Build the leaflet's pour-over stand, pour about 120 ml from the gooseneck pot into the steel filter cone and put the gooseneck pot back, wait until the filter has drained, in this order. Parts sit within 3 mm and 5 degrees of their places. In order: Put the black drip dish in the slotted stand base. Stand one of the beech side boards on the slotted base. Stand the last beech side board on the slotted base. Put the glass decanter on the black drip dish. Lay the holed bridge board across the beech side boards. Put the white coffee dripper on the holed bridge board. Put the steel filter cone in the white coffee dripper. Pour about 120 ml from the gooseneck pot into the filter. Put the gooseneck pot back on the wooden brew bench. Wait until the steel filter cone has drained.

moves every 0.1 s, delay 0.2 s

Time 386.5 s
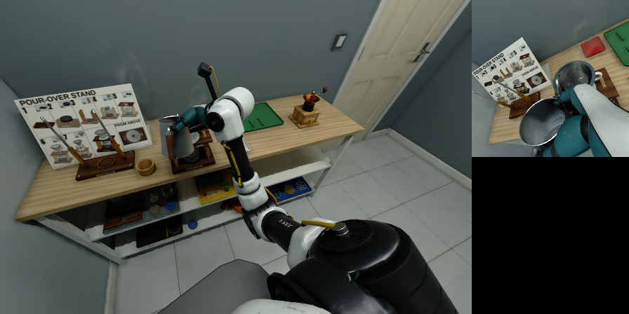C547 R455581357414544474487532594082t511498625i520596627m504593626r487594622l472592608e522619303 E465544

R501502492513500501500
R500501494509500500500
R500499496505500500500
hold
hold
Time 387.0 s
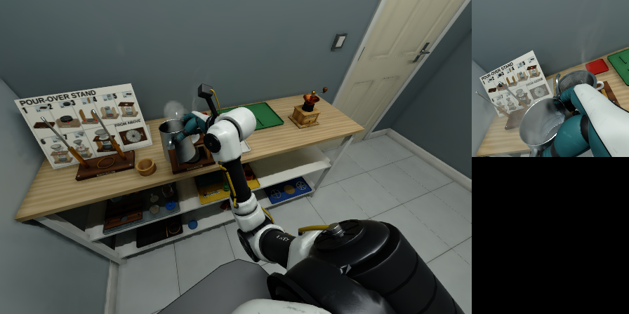C547 R456584354413547484487509599082t511498625i520596627m504593626r487593622l472592608e520625292 E465544

hold
hold
hold
hold
R500493499502501500500
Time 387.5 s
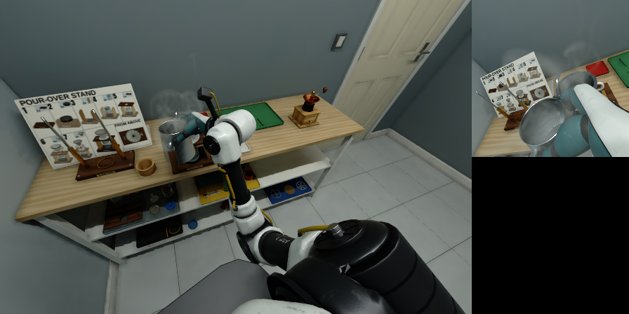C547 R456584353413547485487507599082t511498625i520596627m504593626r487593622l472592608e519625291 E465544

R501487499503502500500
R503478500503505499500
R507473503501508499500
R516473511501510500500
R527479520501512500500
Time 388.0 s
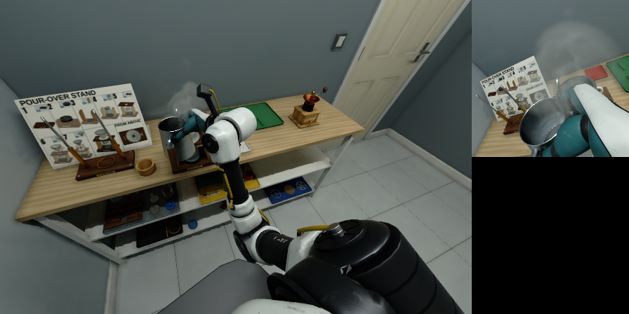C547 R456580354413548489490505599082t511498625i520596627m504593626r487593622l472592608e516624292 E465544

R535488526501512499500
R537493528500512500500
R536497528500511500500
R536497528501511500500
R535497528501511500500
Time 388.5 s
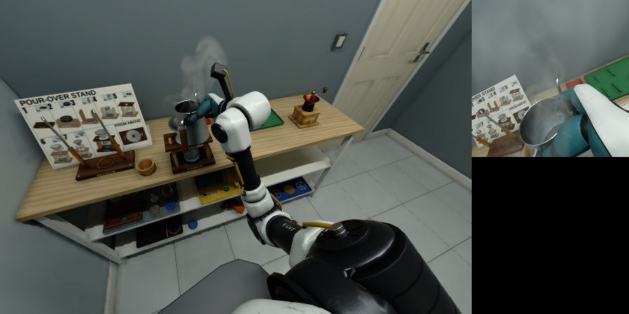C547 R469573365413548506509504600082t512497625i520596627m504593626r487593622l472592608e529620303 E465544

R536497528501511500500
R536497528501511500500
R536497528501512499500t503537500l500502499
R535497528500512499500
R535497529500512500500
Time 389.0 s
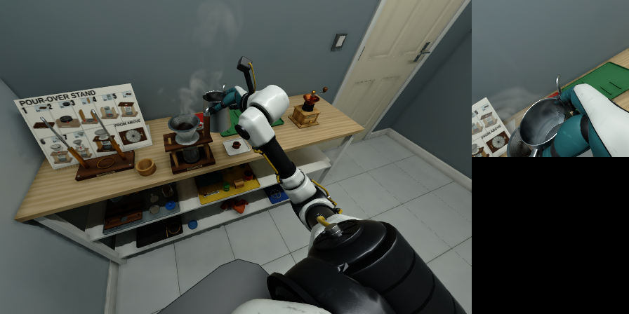C547 R487573381415548523528502596082t512498625i520596627m504593626r487593622l472592608e561611310 E465544

R535497528501511500500
R535497528501511500500
R536498529501511499500
R535500528500512499500
R534505528500512499500
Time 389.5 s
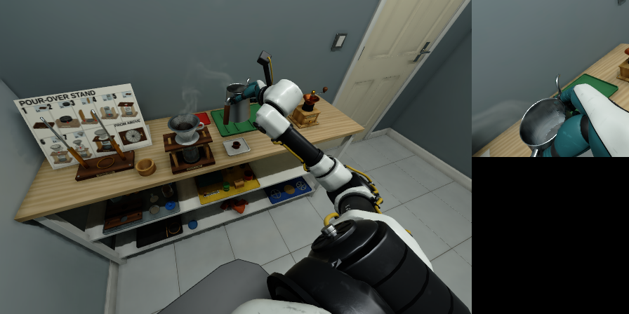C547 R505573397422548540546501589082t511498625i520596627m504593626r487593622l473591608e581596311 E465544

R532510527501513500500
R530518525501513500500
R528524523501513500500
R525531519500512499500t506537500
R521534517500511499500
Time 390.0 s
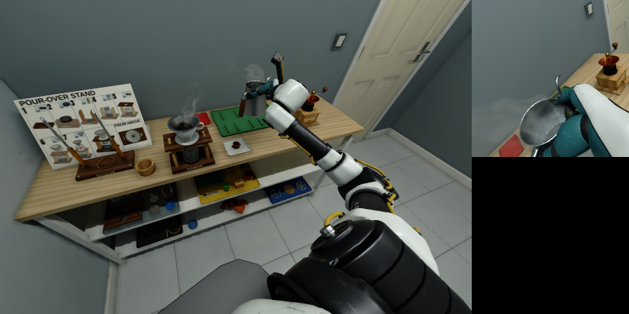C547 R522578412432548555563500578082t511498625i520596627m504593626r487593622l473591608e585592310 E465544

R520536515500512499500
R518536515501512500500
R518537515501511500500
R519538515501511500500
R519537515501511499500
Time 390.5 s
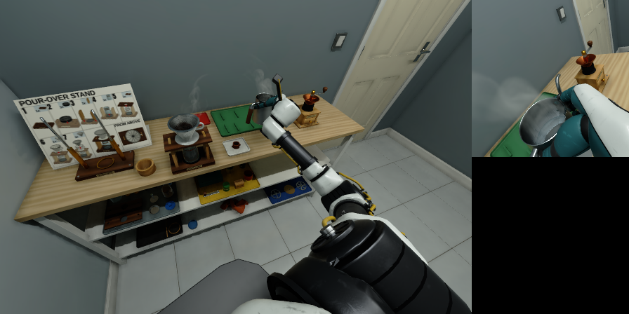C547 R534596423445548568577499563082t512498625i520596627m504593626r487593622l473592608e576604307 E465544

R518536514501511499500
R518536514500512500500
R518535514500511500500t503537500
R516531513500510500500
R513525510501508500500
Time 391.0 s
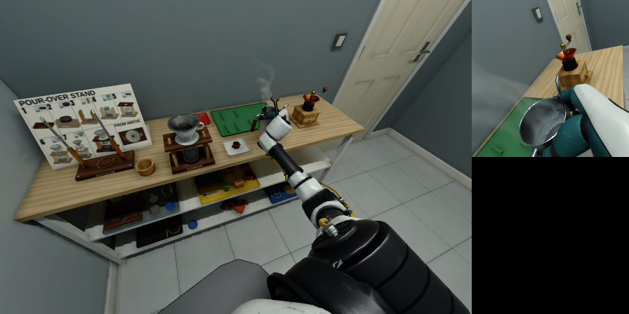C547 R543615431457548576587498550082t512498625i520596627m504593626r487593622l473592608e564612307 E465544

R509516506501506500500
R506509503500504500500
hold
R501498499
R500496498
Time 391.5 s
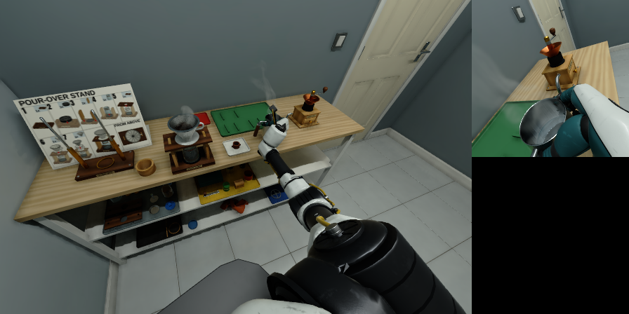C547 R550629437469548582593498537082t511498625i520596627m504593626r487593622l473592608e556613309 E465544

hold
hold
hold
hold
R501495498
